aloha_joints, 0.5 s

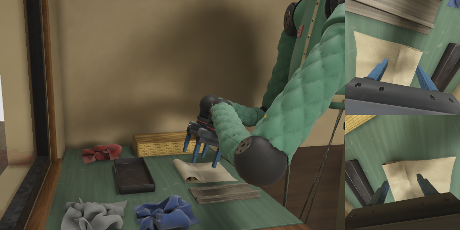R joints 1 35 -33 129 20 -91 -57, 517 -172 65, 30 7 -95, -92 -22 -31, 75. L joints 41 26 -85 121 25 -101 11, 486 -40 65, 29 7 -95, 93 22 30, 75. Torso joints 824. Base. Camera 599 1159 467, 1 -98 -18, -100 -1 1
[0.709, 0.451, -1.491, 2.118, 0.440, -1.760, 0.201, 0.68, 0.009, 0.607, -0.584, 2.249, 0.341, -1.585, -1.000, 0.68, 0.824, 0.000, 0.000, 0.000]

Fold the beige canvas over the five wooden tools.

[0.712, 0.471, -1.378, 2.032, 0.700, -1.687, 0.093, 0.89, 0.143, 0.530, -0.594, 2.121, 0.487, -1.803, -1.038, 0.89, 0.825, 0.000, 0.000, 0.000]
